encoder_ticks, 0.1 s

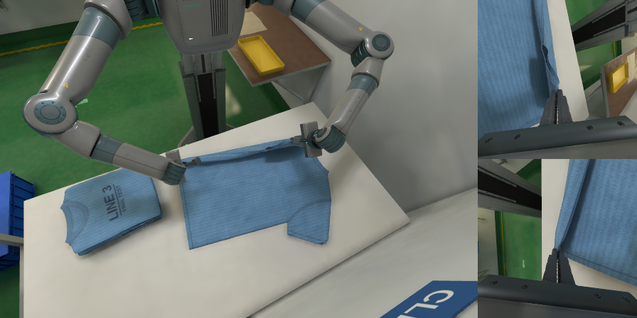R joints 77 37 -120 96 108 -72 -37, 401 -234 58, -59 2 -81, 81 -3 -59, 4. L joints 77 41 -101 90 105 -94 -44, 484 271 150, -56 2 -83, -83 3 56, 4. Torso joints 854. Base. Camera 904 -156 921, -45 19 -87, 31 95 5
2926,2471,683,3142,3275,1227,1630,4,2921,2513,901,3073,3240,982,1550,4,854,0,0,2048

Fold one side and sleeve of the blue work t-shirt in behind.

2910,2450,692,3078,3309,1195,1585,2,2905,2455,894,2940,3239,974,1475,0,854,0,0,2048
